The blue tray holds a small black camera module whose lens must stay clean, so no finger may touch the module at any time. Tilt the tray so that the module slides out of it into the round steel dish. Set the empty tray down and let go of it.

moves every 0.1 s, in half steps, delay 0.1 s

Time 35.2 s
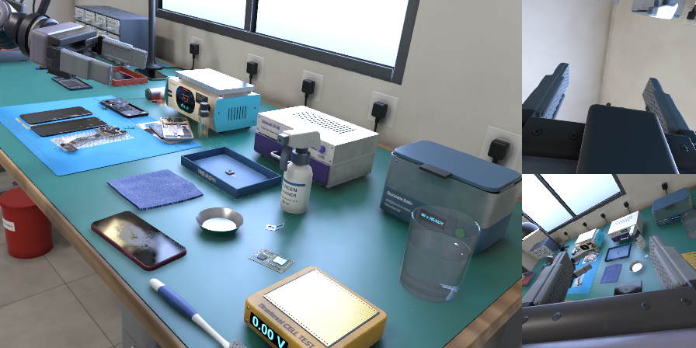C524 R464491332543517589580538454094e451540242 L454543430595516475526497597094e349574417

hold
L505506504
L515516510
L532534522502502501500
L547552535504502501500
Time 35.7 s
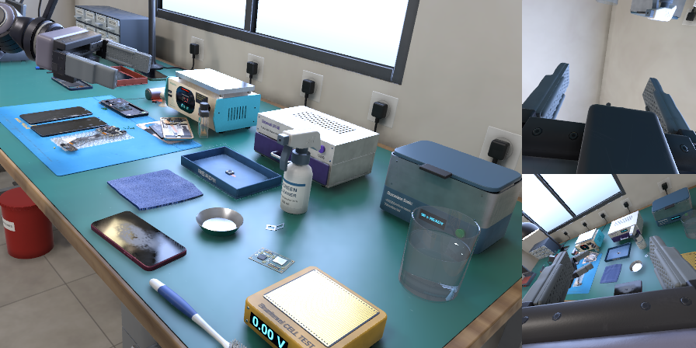C524 R464491332543517589580538454094e451540242 L456545432595516475526497596094e350575417

L559566542509506502500
L563572543517510504500
L561570539523512507500
L557564535528516508500
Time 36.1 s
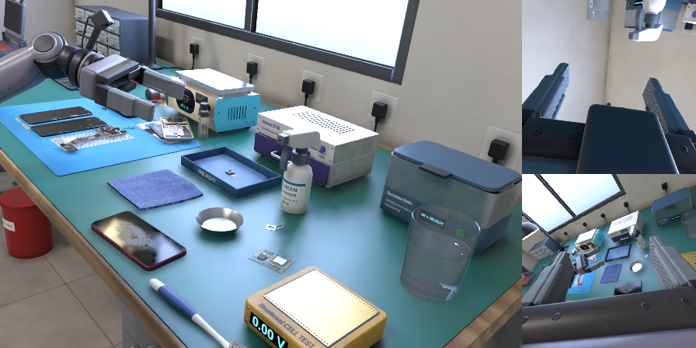C524 R464491332543517589580538454094e451540242 L469559441593520471532489594094e359576423

L549554529530518507500
L540544521532520509500
L533536517532520509500
L528532513532518509500
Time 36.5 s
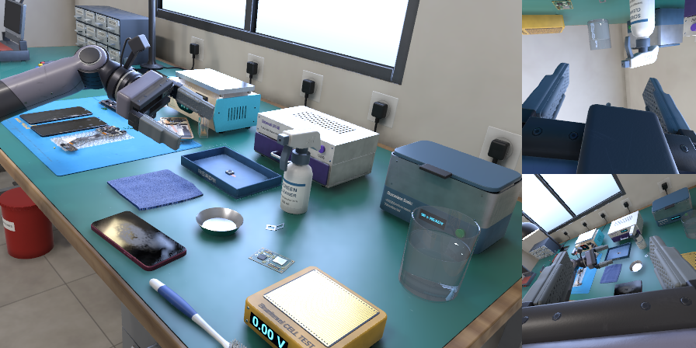C524 R464491332543517589580538454094e451540242 L479570446587533464546470584094e370573432

L525528511532518509500
L521522510530520507500
L518520510530520507500
L518520507532520509500
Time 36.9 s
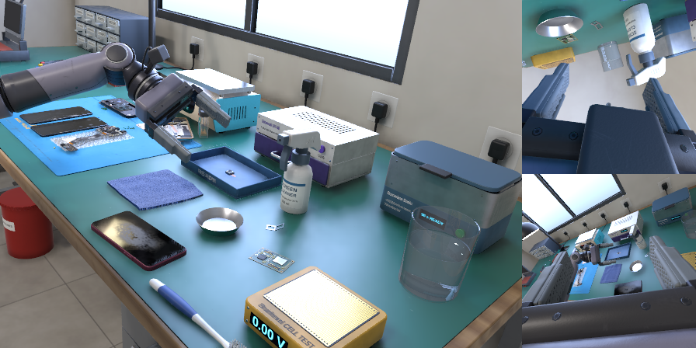C524 R464491332543517589580538454094e451540242 L485576448580546461559455567094e377568439

L516516506532520509500
L513514506530518507500
L512514505530518507500
L512514505530520507500
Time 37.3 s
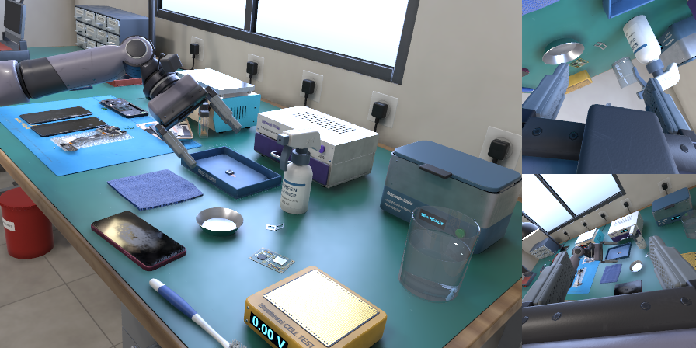C524 R464491332543517589580538454094e451540242 L488579449572558462569447549094e383561444

L512512505530520507500
L509510505530520507500
L509508505532520509500
L509508505532518509500
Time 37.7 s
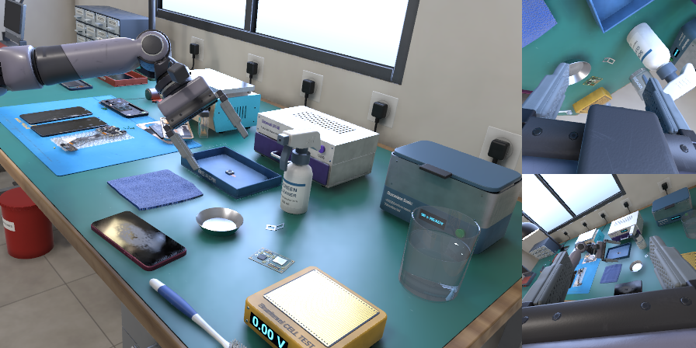C524 R464491332543517589580538454094e451540242 L490582450562572468579442521094e387555448

L507508504530518507500
L507506504530520507500
L507504504530520507500e520456514
L507504504530520507500e518454513
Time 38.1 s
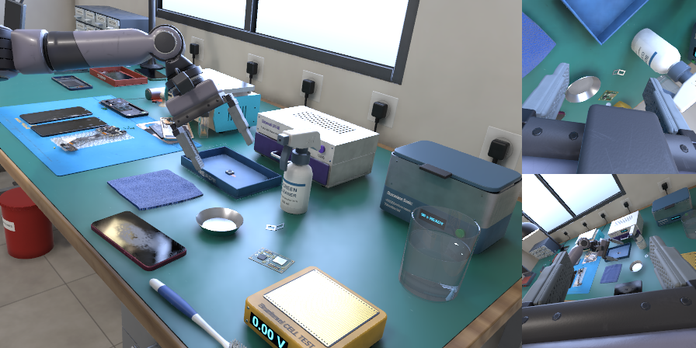C524 R464491332543517589580538454094e451540242 L492583451553582478583445496094e392547451

L506504502530520507500
L506502502530520507500
L506502502530520507500
L505502504530520507500
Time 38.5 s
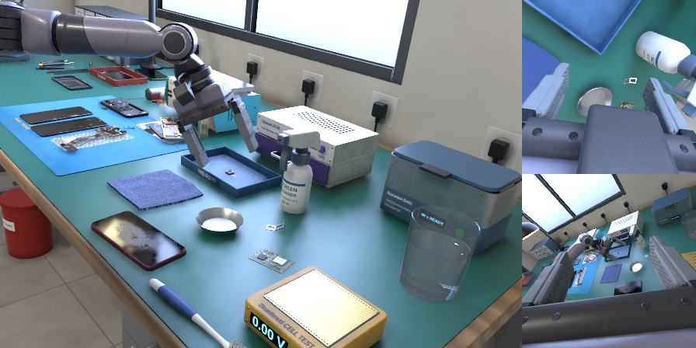C524 R464491332543517589580538454094e451540242 L494584452546588490584453471094e396537453

L505500504530520507500
L506500502530520507473
L506498502530518507500
L506498502530520507460
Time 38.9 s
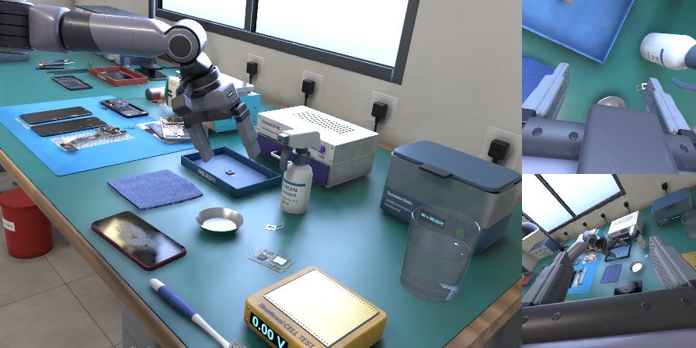C524 R464491332543517589580538454094e451540242 L495584452540591505580467449094e400536453

L504498501530520507460
L504498501530520507479
L506496502530518507500
L506496500530518507500
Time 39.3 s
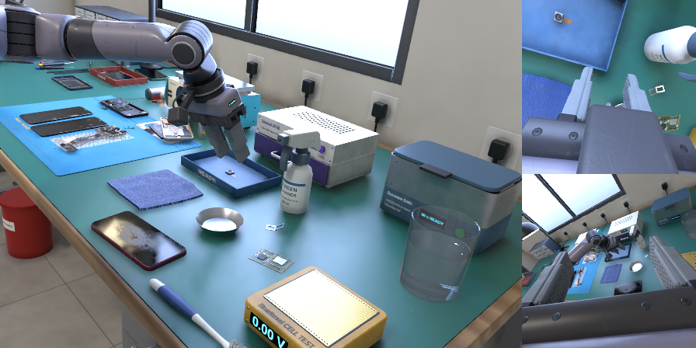C524 R464491332543517589580538454094e451540242 L496584453537591520572485432040e404539452

L503498500525516505500
L503498500516510503500
L502500501509504502500
hold
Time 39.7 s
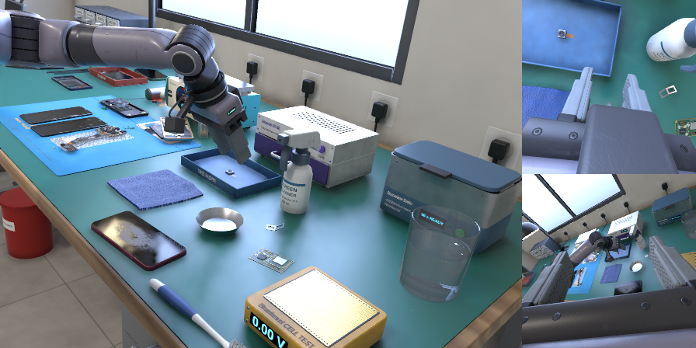C524 R464491332543517589580538454094e451540242 L497583453537588531566499425040e406541451

L500500500
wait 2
L506512502
L516530509
L527548515
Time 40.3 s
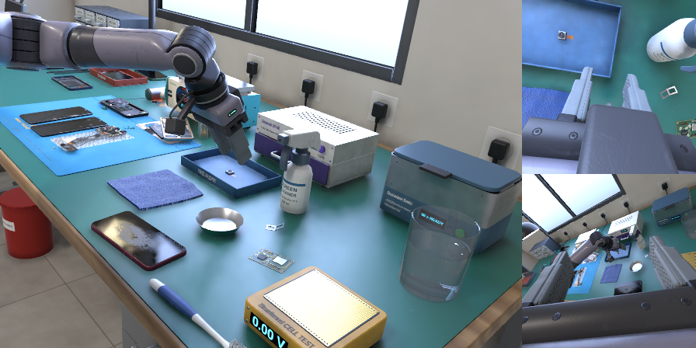C524 R464491332543517589580538454094e451540242 L497584453536588532566500425040e407542450

L533562517500498500500
L531562519
L524558518
L517544514
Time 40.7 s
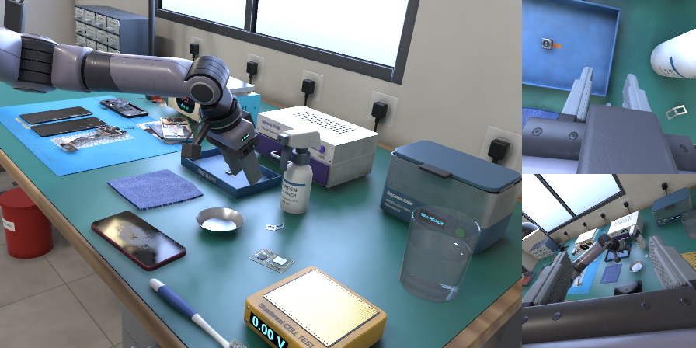C524 R464491332543517589580538454094e451540242 L504596456536588532566500425040e412550446

L509530508
L506514505
hold
L500502500500500500460
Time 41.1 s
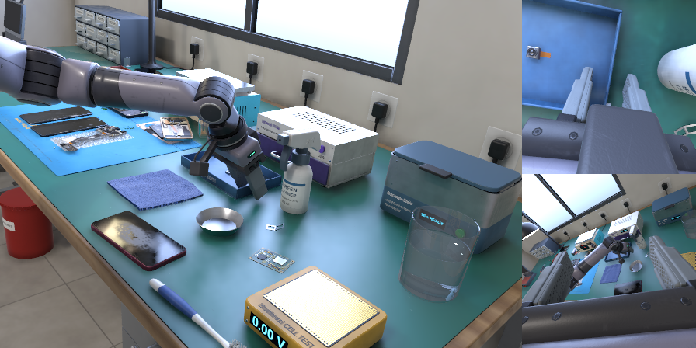C524 R464491332543517589580538454094e451540242 L506603458536588532566500425040e414553443

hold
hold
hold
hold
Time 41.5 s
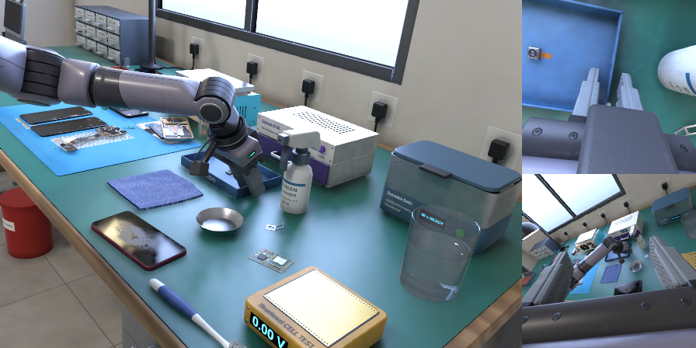C524 R464491332543517589580538454094e451540242 L506603458536588532566500425011e414553443

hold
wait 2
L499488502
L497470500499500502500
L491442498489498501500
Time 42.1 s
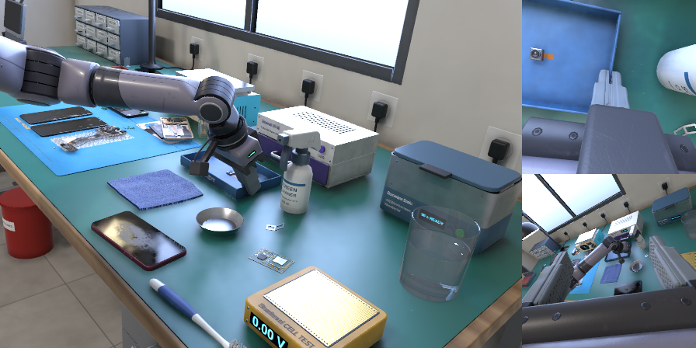C524 R464491332543517589580538454094e451540242 L506602458536588532566500425002e414553444

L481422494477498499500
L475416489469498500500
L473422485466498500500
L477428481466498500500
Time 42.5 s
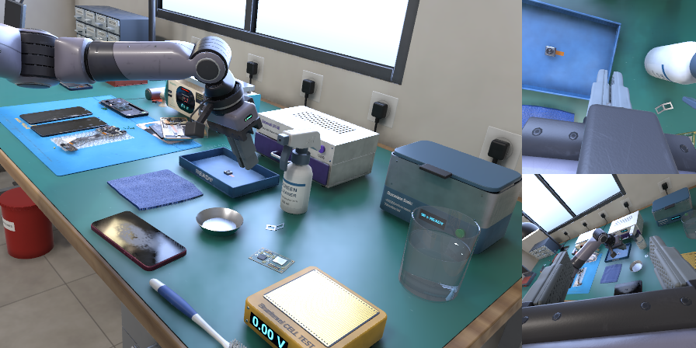C524 R464491332543517589580538454094e451540242 L503587457536591519567489427000e411546448

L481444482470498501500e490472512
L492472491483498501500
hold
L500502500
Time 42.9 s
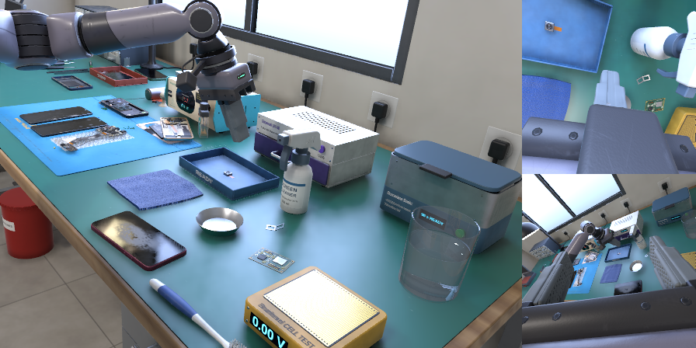C524 R464491332543517589580538454094e451540242 L499575454536593501568475431000e409540450

hold
hold
L501512498507502501540
L503526497516502500500
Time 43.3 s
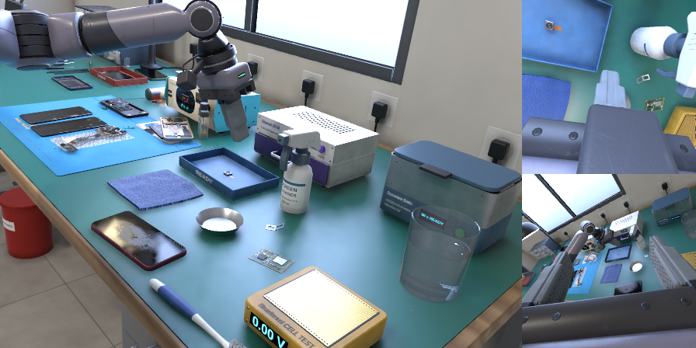C524 R464491332543517589580538454094e451540242 L499576454536593501568475431000e409540450

L504538495523504498500
L505544497527504499500
L506546500528504501500
L509544502527504499500
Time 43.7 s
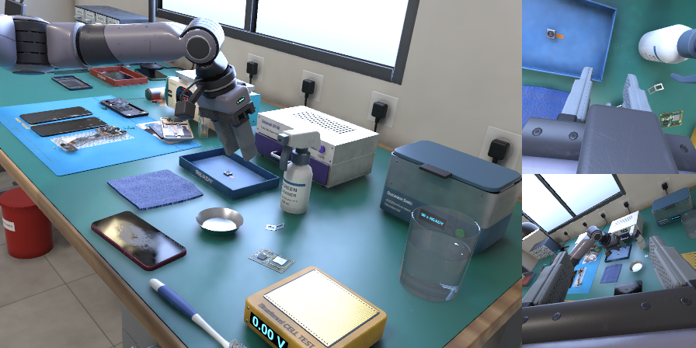C524 R464491332543517589580538454094e451540242 L500584453536592517566487426040e408543450

L510542503525504498500
L512544505520504498500
L510546506511502499500
L512546508
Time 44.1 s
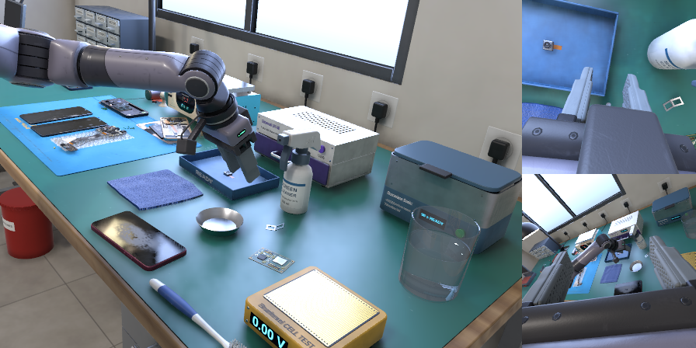C524 R464491332543517589580538454094e451540242 L502594454537588531564499423040e410547448

L512540508
L512532508
L508522506
L505514504
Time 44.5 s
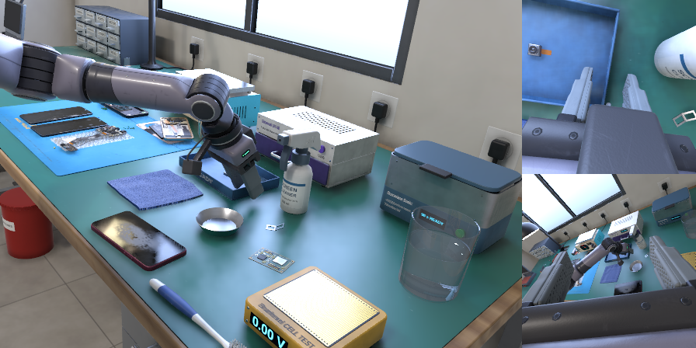C524 R464491332543517589580538454094e451540242 L505602456537587531565500424040e412552445

L502506501
hold
L500502500500500500460
hold
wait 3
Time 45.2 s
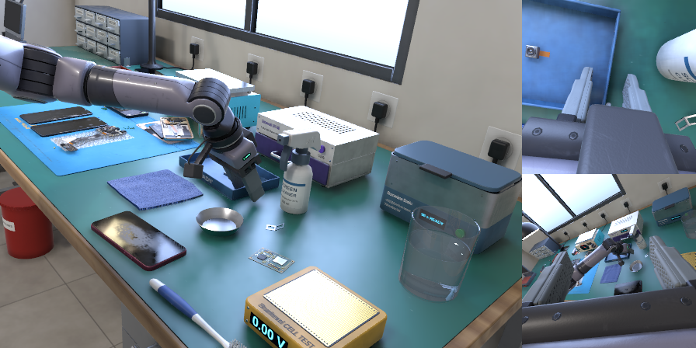C524 R464491332543517589580538454094e451540242 L505603456537587532565500424040e412553445

hold
hold
hold
L500488500
L500470500499500502500
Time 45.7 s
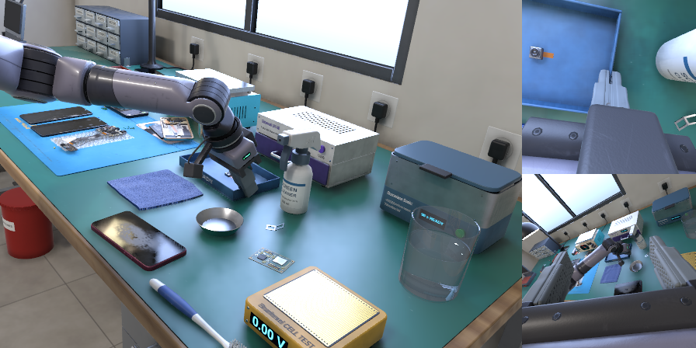C524 R464491332543517589580538454094e451540242 L505603456537587531565500424002e412552445

L498436496492500501500
L492414488482498500500
L487404481473498501500
L487404476467498501500
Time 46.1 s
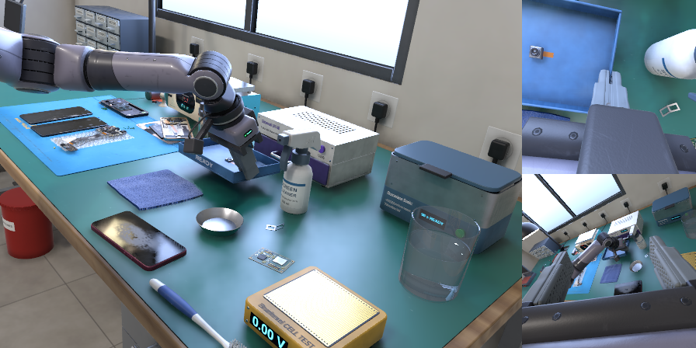C524 R464491332543517589580538454094e451540242 L504591455537589525565495424002e412548447

L488410474465498501500
L488418471465498501500
L489426470466496500500
L492430467464496499500
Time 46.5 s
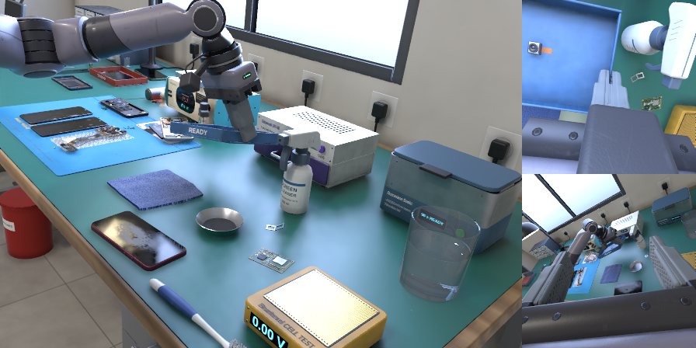C524 R464491332543517589580538454094e451540242 L502574450536593505565478428002e412542449

L494438466466496497500
L496444465466496497500e504490501
L497448463465496494500e499494502
L498452462465496491500
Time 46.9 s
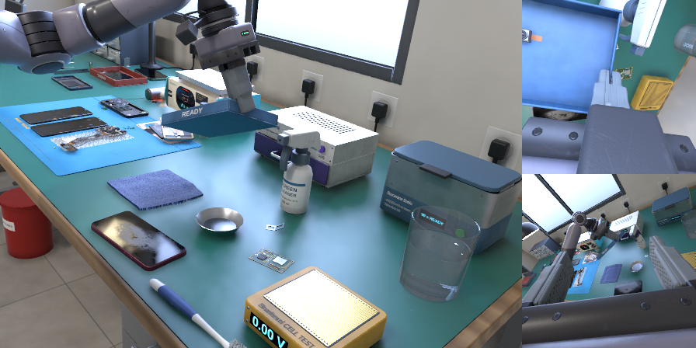C524 R464491332543517589580538454094e451540242 L499558441538590478567457439002e414540449

L500462460467496490500
L501466459468494488500
L502470457468494486500
L504476456469494484500
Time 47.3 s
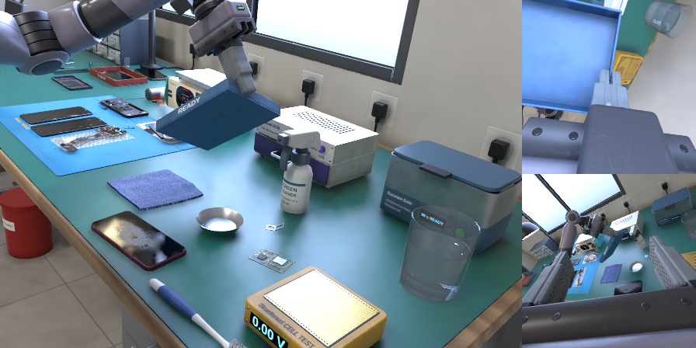C524 R464491332543517589580538454094e451540242 L499548433545579458565439455002e412541449

L506484456469494484500
L506490456469494484500
L506496453469494484500
L506504453470494485500
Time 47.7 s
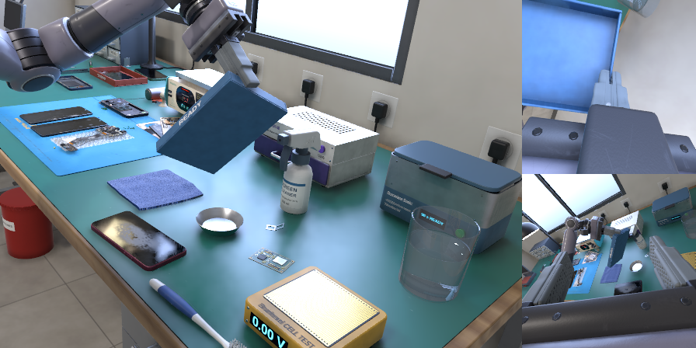C524 R464491332543517589580538454094e451540242 L500544424556561444558423474002e408549447

L506512456472494487500
L506518463475496489500
L504518474482498493500
L501514483490500497500
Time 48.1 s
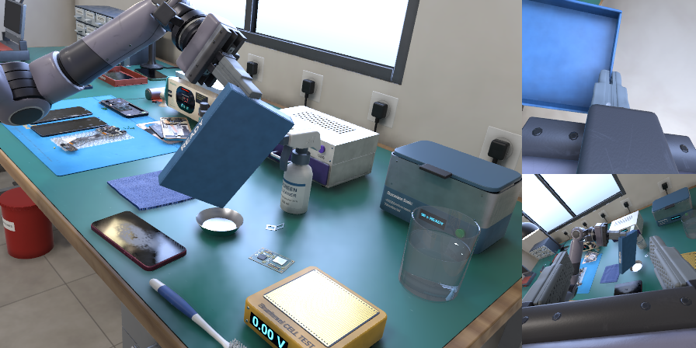C524 R464491332543517589580538454094e451540242 L501546415564542436551414494002e406562441

L502508491496500499500
hold
L500500500500500500500
hold
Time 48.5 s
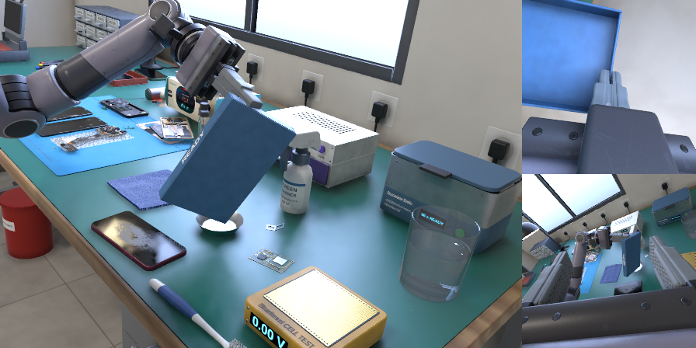C524 R464491332543517589580538454094e451540242 L502548412565538434550413499002e405565439

L499500502498500499500
L497498510494500498500
L496498520488498498500
L491498532481498494500
L488502542475498492500
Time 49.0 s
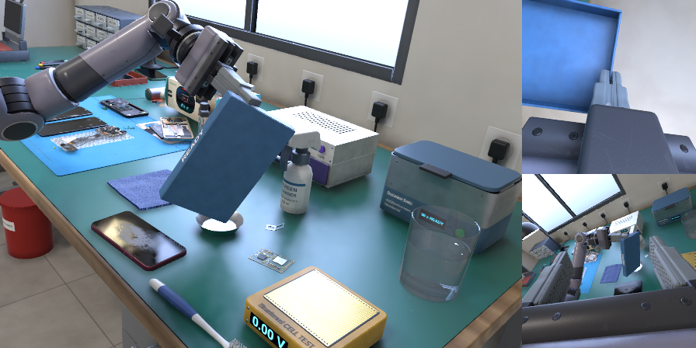C524 R464491332543517589580538454094e451540242 L501548415566534433548413503002e404567438

L485506548475498492500
L485508548475498492500
L485512545474498491500
L485514545472498492500
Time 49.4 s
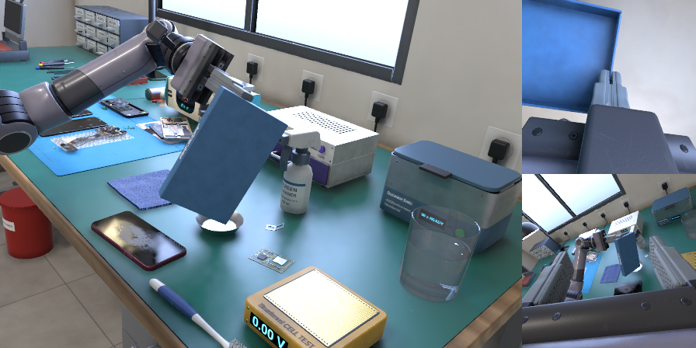C524 R464491332543517589580538454094e451540242 L498549423568519429544412518002e402572435

L484518544472498492500
L484518544475498492500
L486518541475498492500
L488516539475498492500
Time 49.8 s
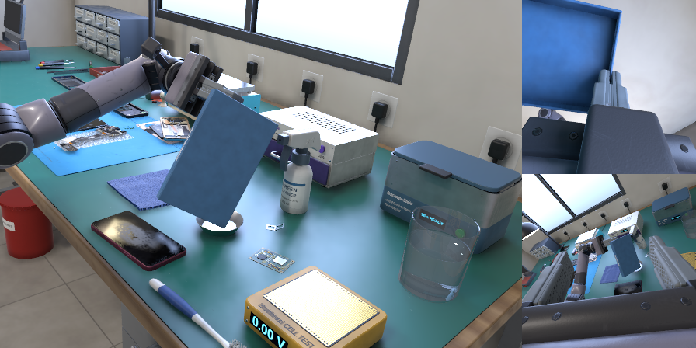C524 R464491332543517589580538454094e451540242 L494553434570498428537415538002e402576431

L489516535480498493500
L488514529482498493500
L489512525484498494500
L492510522485498495500
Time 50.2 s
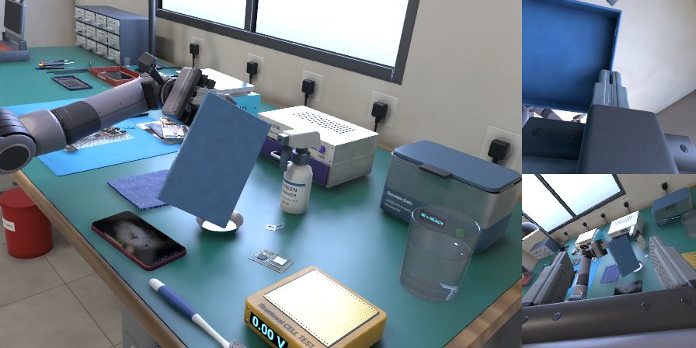C524 R464491332543517589580538454094e451540242 L492557442570483431531420552002e403577429

L494508516490500497500
L495506512491500498500
L498504509494500498500
L498502506
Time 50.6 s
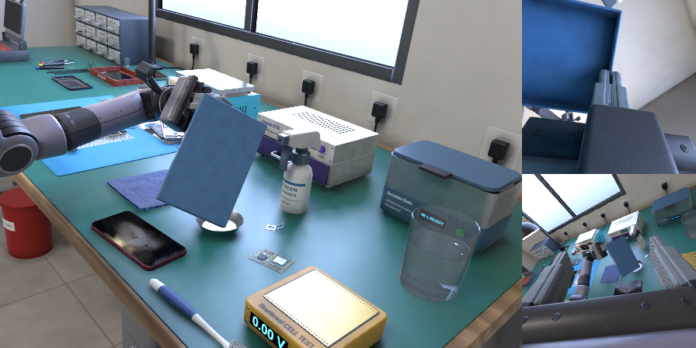C524 R464491332543517589580538454094e451540242 L490558446570475433529424559002e404577428

hold
L500500500
hold
hold
L500486500502500501500
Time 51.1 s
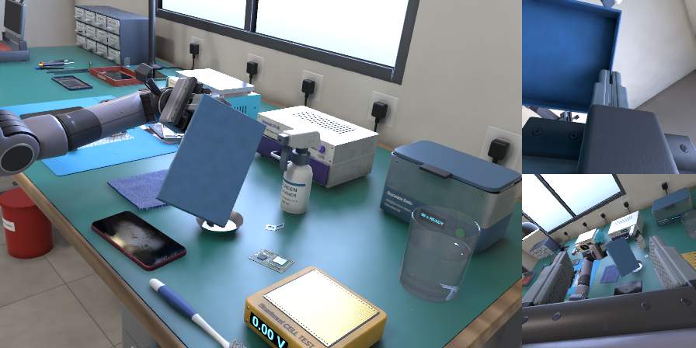C524 R464491332543517589580538454094e451540242 L490559447570473433528425559002e405577429

L500470503507500504500
L502450507519500508500
L504438508528502511500
L502440510532502512500
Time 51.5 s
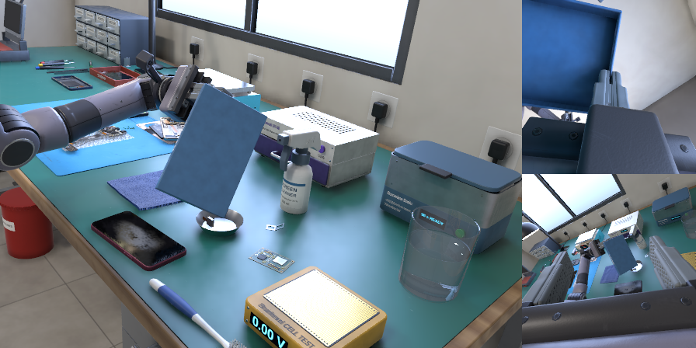C524 R464491332543517589580538454094e451540242 L490553447570480432531422554002e404575432

L504454511535502511500
L504466511535502511500
L504474511535502511500
L505482510535502511500
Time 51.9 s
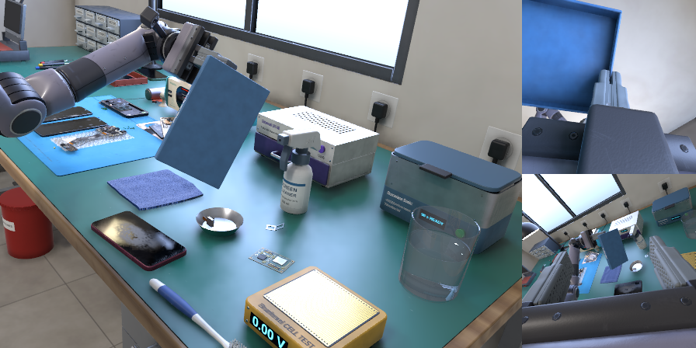C524 R464491332543517589580538454094e451540242 L491542449570505428539414532002e404564441

L505486510535502511500
L505492510535504511500
L505496510535504511500
L505502510535502511500
